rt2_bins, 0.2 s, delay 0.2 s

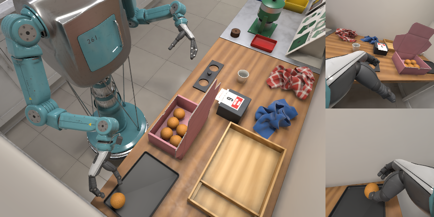R 533 -388 82, 75 -18 -64, -23 -97 0, 56, tips 15 11 124, 21 82 125, 4 83 125. L 347 286 145, 15 -81 -57, -96 -26 13, 96, tips 15 12 123, 21 -106 124, 4 -106 125. Base. Camera 827 -439 909, -36 43 -82, 78 63 -1

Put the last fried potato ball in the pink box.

0 139 125 112 129 129 128 85 128 126 128 128 129 128 128 130 128 128 128 128 128 128 128 0 128 128 128 128 128 128 128 128 128 128 128 128
